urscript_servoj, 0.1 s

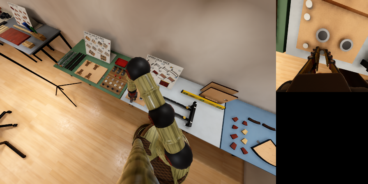R joints -55 58 1 111 -1 9 37, 326 429 31, 0 0 -100, 33 -94 0, 19. Torso joints 425. Base. Camera 30 226 1052, 36 18 -92, 44 -90 0
servoj([-0.9680, 1.0183, 0.0167, 1.9426, -0.0148, 0.1538, 0.6417])
rq_move(218)
set_torso([0.425])
set_base([0.000, 0.000, 0.0000])

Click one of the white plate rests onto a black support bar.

rq_move(255)
set_base([0.000, 0.000, -0.0001])
